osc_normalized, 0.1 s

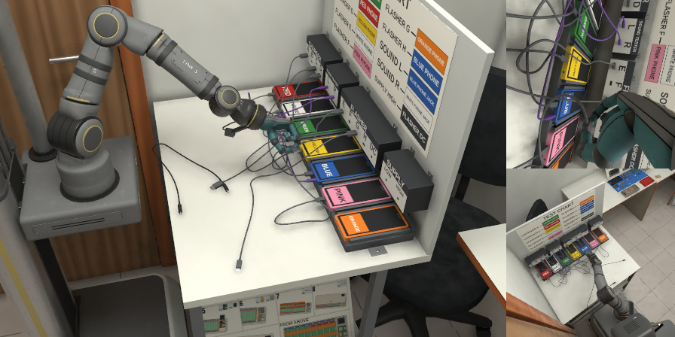R 576 -89 923, 37 -66 -65, 88 48 1, 5, tips 14 26 90, 16 50 92, 5 38 53. Base. Camera 254 -1091 1760, 16 74 -65, 97 -22 -1

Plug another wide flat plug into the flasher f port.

[0.049, 0.044, 0.006, 0.001, -0.007, 0.133, 1.00, 0.000, 0.000, 0.000, 0.000, 0.000, 0.000, 0.000, 0.000, 0.000, 0.000, 0.000, 0.000]
